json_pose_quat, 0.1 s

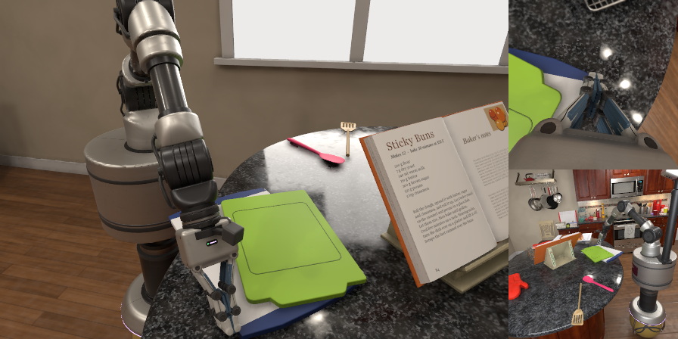R 433 -521 30, 33 -37 -87, -74 -67 1, 0. Camera 576 -896 503, -22 86 -45, 97 24 -1
{"arm": {"position": [0.433, -0.521, 0.030], "rotation": [0.107, 0.884, -0.389, 0.236], "gripper": 0.000}}

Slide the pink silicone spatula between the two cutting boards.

{"arm": {"position": [0.457, -0.504, 0.030], "rotation": [0.096, 0.896, -0.359, 0.243]}}
